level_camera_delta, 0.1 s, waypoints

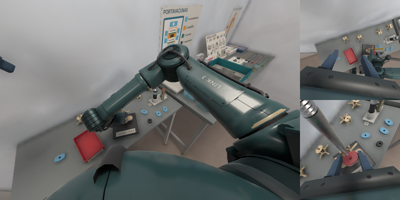R -153 432 313, 12 75 65, 99 -1 -17, 45. L -384 117 221, -6 90 43, 99 0 12, 66. Base. Camera 564, 0 72 70, 100 0 0

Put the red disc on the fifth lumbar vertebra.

R499501499499499500521 L500500500 B500500500
